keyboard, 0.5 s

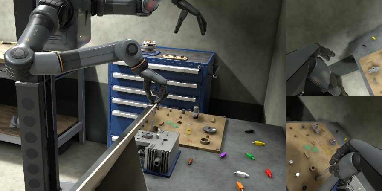R 58 387 1097, 1 100 1, 99 -1 13, 0, tips 17 40 122, 24 58 124, 6 53 124, -13 42 57. L 212 160 1392, 0 100 0, -100 0 9, 96, tips 17 13 122, 29 -106 123, 6 -107 125, -18 -107 121. Base. Camera 522, 1 32 95, 100 -4 0

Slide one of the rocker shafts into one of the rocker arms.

R> a29 r18 s99 q10
